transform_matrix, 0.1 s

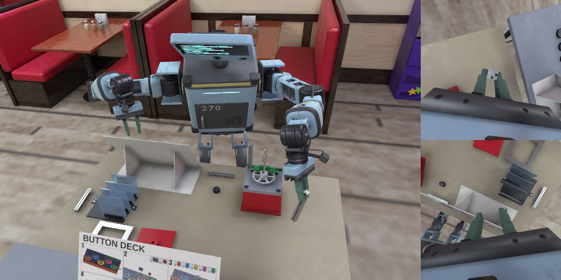R 374 -374 346, 15 7 -99, 42 -91 0, 35. L 729 258 307, 36 17 -92, 70 -70 15, 18. Base. Camera 1465 -6 1074, -81 -3 -58, -1 100 -5
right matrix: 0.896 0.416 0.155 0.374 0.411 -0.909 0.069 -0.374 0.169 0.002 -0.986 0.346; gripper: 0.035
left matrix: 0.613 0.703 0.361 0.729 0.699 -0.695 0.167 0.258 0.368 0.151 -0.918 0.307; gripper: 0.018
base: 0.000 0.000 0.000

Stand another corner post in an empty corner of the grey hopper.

right matrix: 0.896 0.417 0.155 0.374 0.411 -0.909 0.070 -0.374 0.171 0.001 -0.985 0.346
left matrix: 0.612 0.703 0.361 0.728 0.699 -0.695 0.168 0.258 0.369 0.150 -0.917 0.308; gripper: 0.000
base: -0.019 -0.033 0.062
